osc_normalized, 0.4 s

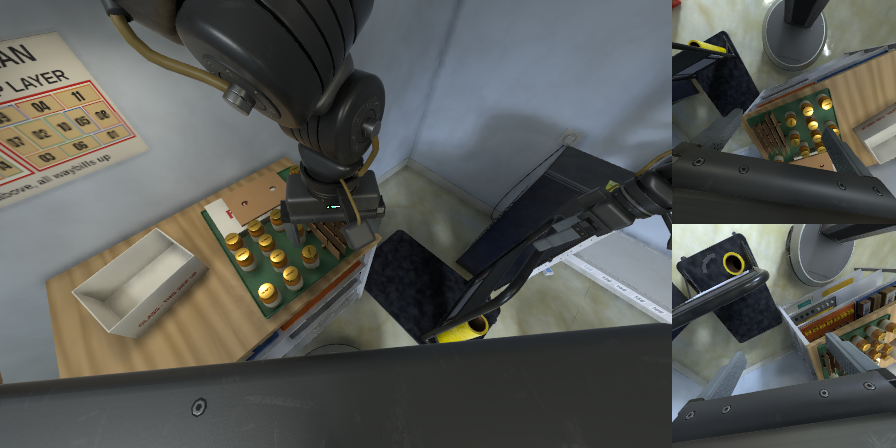R 345 -500 312, 9 30 -95, -47 86 22, 110. L 316 -17 415, 0 0 -100, 0 100 0, 110. Base. Head -5 55. Camera 122 -6 727, 57 -5 -82, -8 -100 0

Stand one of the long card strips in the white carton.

[-0.047, 0.319, -0.234, 0.252, -0.234, 0.571, -1.00, 0.000, 0.000, 0.000, 0.000, 0.000, 0.000, -1.00, 0.000, 0.000, 0.000, 0.000, 0.000]
